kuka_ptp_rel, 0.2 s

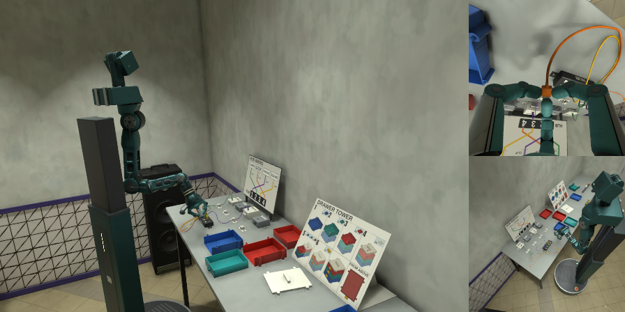R joints 47 -14 114 -21 -74 -98, 297 -218 104, 43 1 -90, 45 87 22, 13, tips 0 -18 137, 15 9 137, -9 5 133. Torso joints 821. Base. Camera -775 -1511 825, 71 67 -23, 68 -73 -6

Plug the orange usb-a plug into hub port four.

PTP_REL {A1 -4.51, A2 0.53, A3 -3.52, A4 4.33, A5 6.37, A6 -4.61}
GRIP(0.5)
